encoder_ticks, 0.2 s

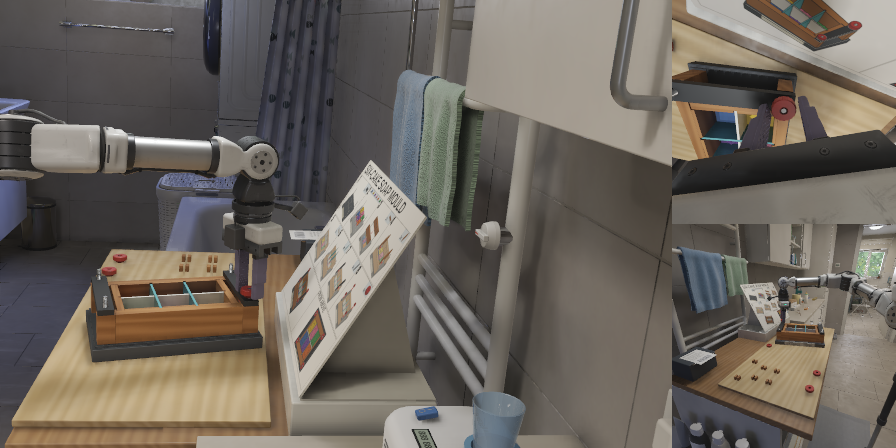R joints 60 106 -97 79 -73 86 164, 799 -204 117, 0 0 -100, 55 -83 0, 37. Torso joints 616. Camera 760 -1424 552, 14 96 -25, 99 -13 7
2729,3253,947,2949,1217,3031,3919,37,616

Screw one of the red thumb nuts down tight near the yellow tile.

2730,3238,966,2947,1199,3046,3644,37,616
